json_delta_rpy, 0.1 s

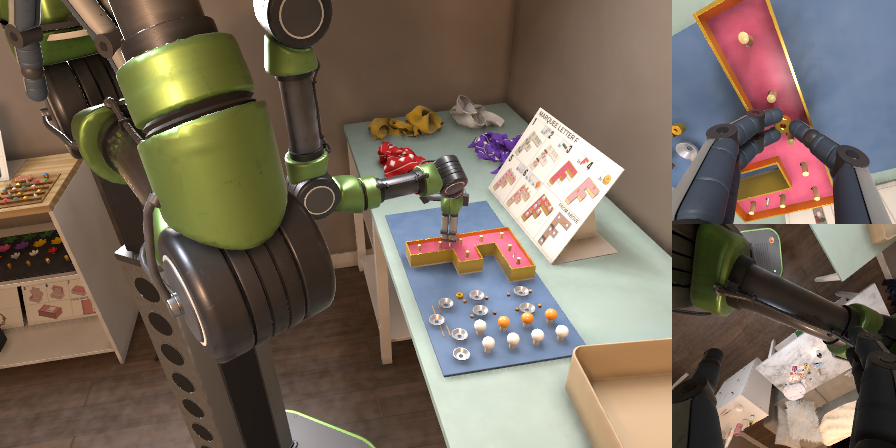R 234 -343 1600, 0 0 -100, 100 0 0, 126, tips 0 -75 146, 12 74 147, -12 74 147. L 298 530 875, 0 -2 -100, -12 99 -2, 7, tips 0 14 145, 12 -10 147, -12 -10 147. Base. Camera 624 -626 1736, -42 71 -56, 89 45 -9

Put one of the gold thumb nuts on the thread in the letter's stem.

{"left": {"position": {"x": 0.1, "y": -0.3, "z": -3.5}, "grip": 0.00}}
